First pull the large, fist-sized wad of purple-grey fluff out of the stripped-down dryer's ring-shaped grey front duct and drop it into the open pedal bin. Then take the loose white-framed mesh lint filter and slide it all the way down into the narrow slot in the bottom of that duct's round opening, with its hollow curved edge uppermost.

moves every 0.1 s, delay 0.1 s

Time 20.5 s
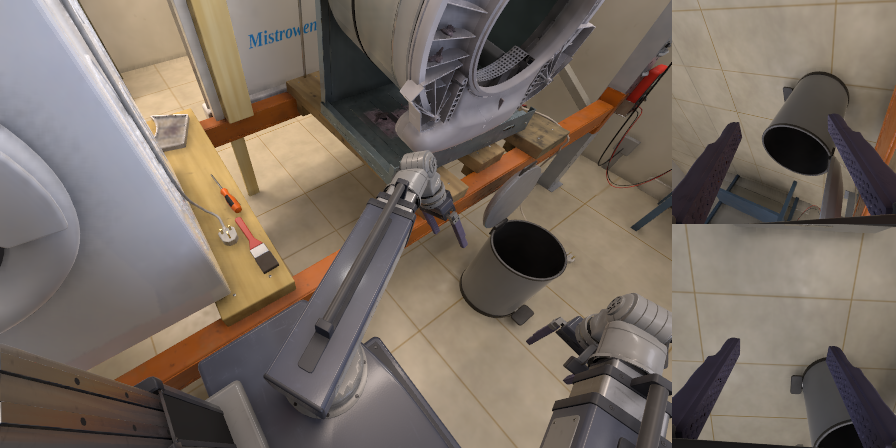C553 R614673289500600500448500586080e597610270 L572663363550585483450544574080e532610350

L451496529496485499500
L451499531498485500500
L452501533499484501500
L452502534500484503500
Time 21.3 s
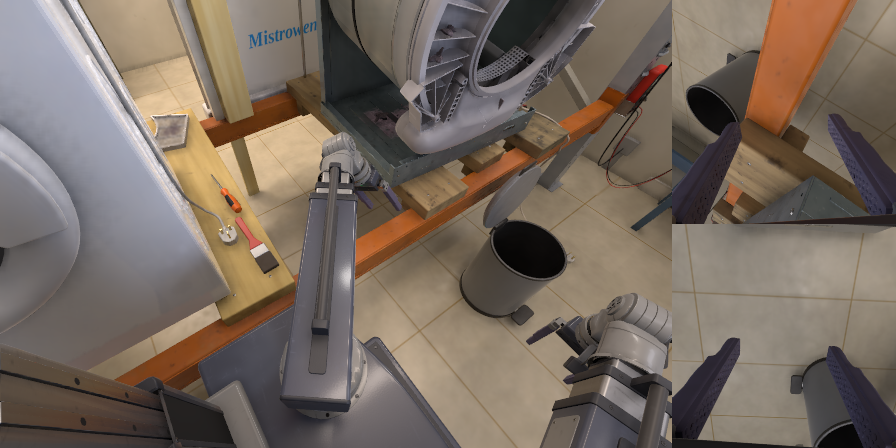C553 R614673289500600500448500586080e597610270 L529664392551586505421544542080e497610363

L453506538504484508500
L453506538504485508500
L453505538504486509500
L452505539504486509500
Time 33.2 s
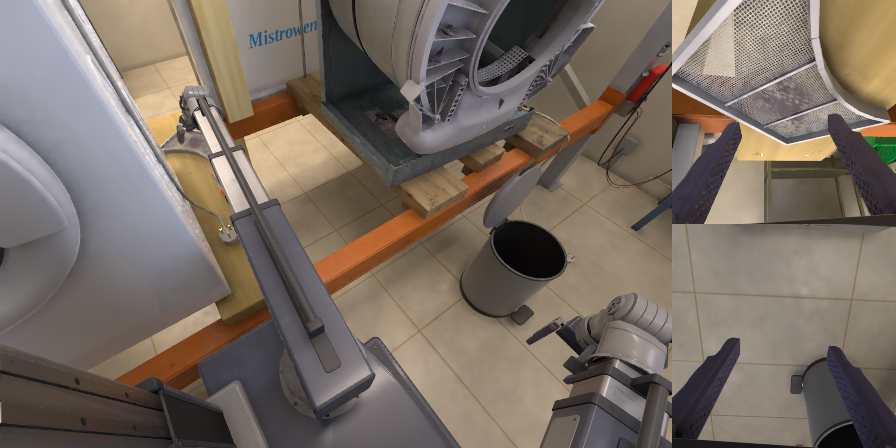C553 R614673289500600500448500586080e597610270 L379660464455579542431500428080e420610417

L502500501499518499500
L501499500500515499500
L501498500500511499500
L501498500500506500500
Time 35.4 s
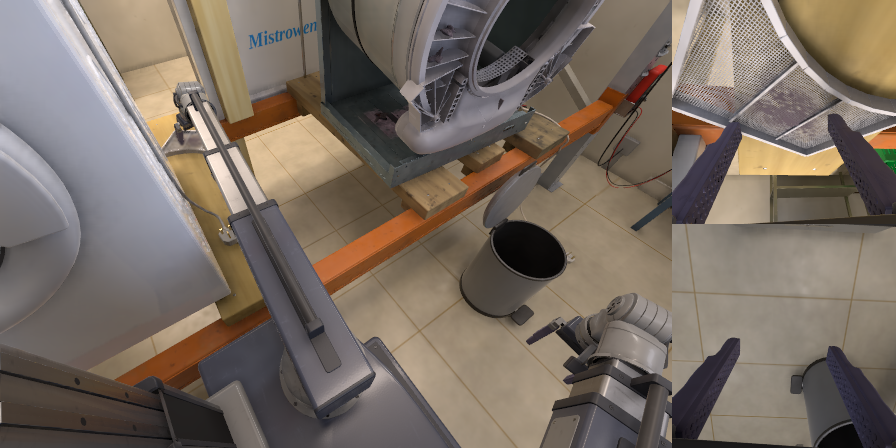C553 R613673289500600500448500586080e597610271 L377663467459584535435500424080e415610424

L497501503500485499500
L496501503500485499500
L496501503500485499500
L497501502500484499500
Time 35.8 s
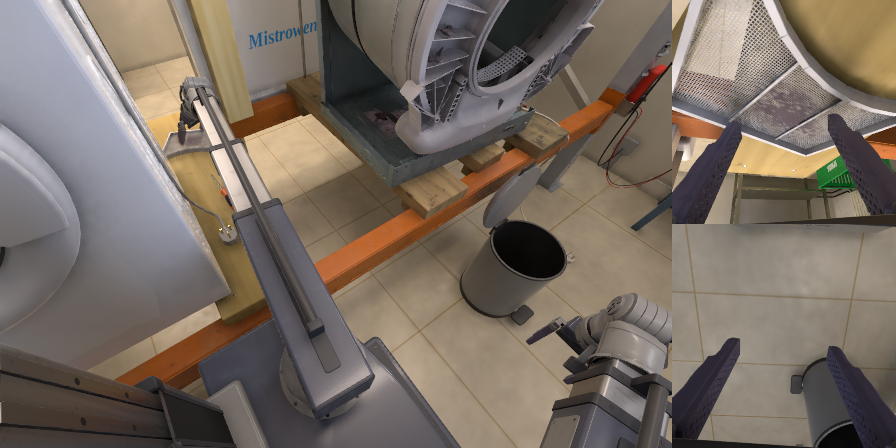C553 R613673289500600500448500586080e597610271 L376663468453584526451500413080e417610430

L498501502500484499500
L498501502500485499500
L497501502500485499500
L497502501500485499500
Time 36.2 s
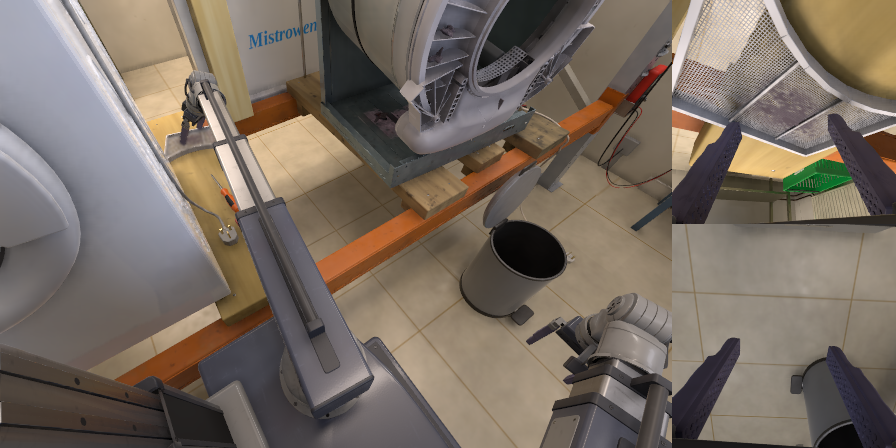C553 R613673289500600500448500586080e597610271 L375663469449584516469500405080e418610436

L497502501500484499500
L497501501500484499500
L497501501500485499500
L498501501500485499500
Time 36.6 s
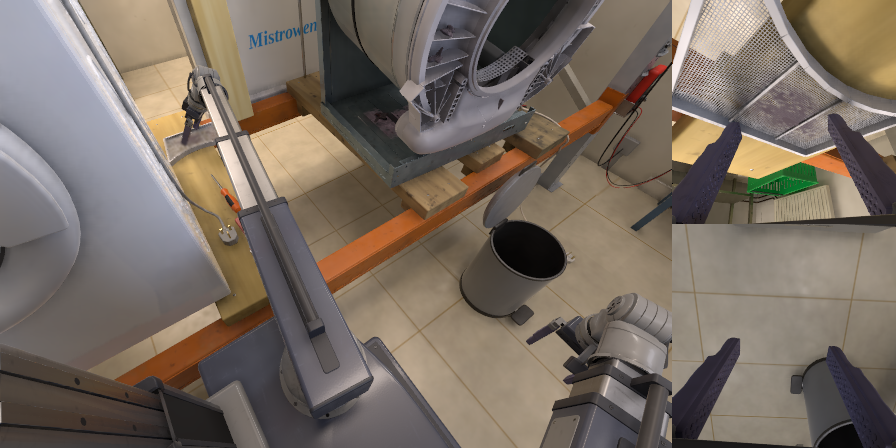C553 R613673289500600500448500586080e597610271 L374663469446584506489500401080e418610443

L498502500500485499500
L498502500500484499500
L498502500500484499500
L498502500500485499500
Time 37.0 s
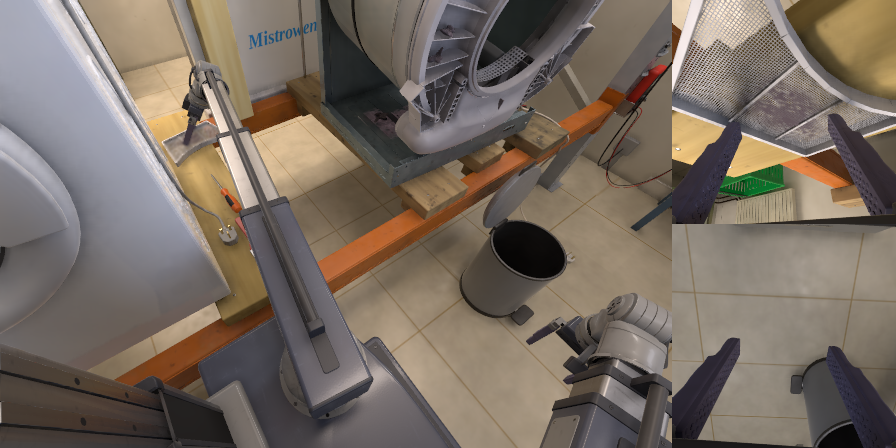C553 R613673289500600500448500586080e597610271 L373663469446584495509500400080e417610449

L498501500500487499500
L499501499500490499500
hold
L500501500
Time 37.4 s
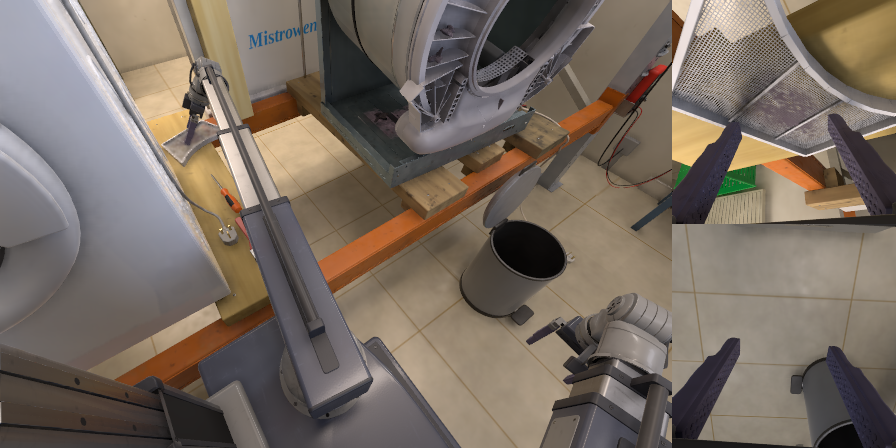C553 R613673289500600500448500586080e597610271 L373663468447584488521500402080e416610453

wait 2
L500499500500499501500
L500496500499499503500
L500490499498499508500
L500482499497501512475
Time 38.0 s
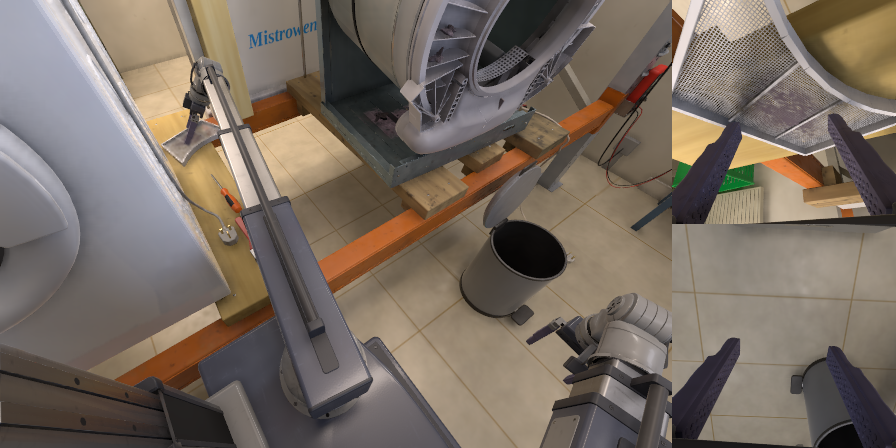C553 R614673289500600500448500586080e597610270 L373662468445582487521499402080e418610453

L500478498496504513500
L497478497495507513500
L494480495493511511500
L493482495491514509500
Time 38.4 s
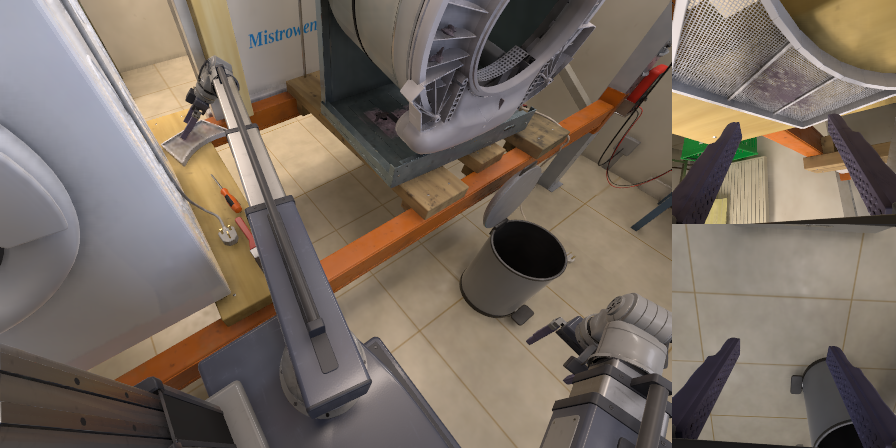C553 R614673289500600500448500586080e597610270 L372655467430571487515497401071e425610451

L493485494490515507500
L493486494490515506500
L494486494490515506500
L495486495490516506500
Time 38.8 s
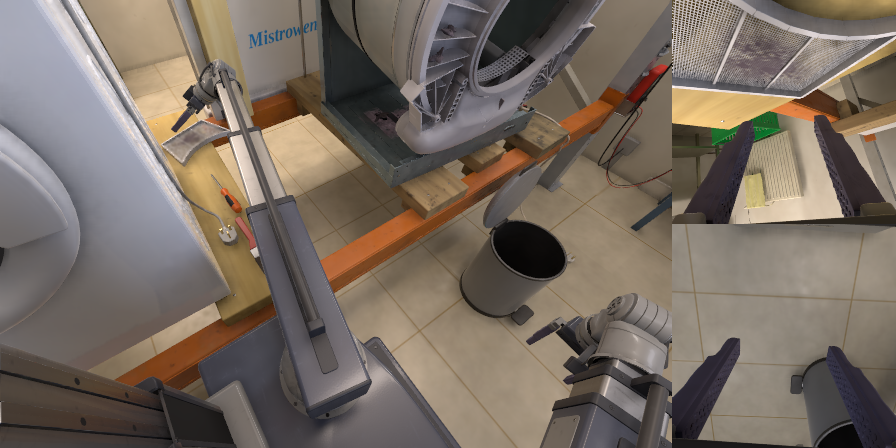C553 R614673289500600500448500586080e597610270 L369650465423563492497485401055e427610447

L497487495490516506500
L497488495490515506500
L499488495489515506500
L500488496489515506500
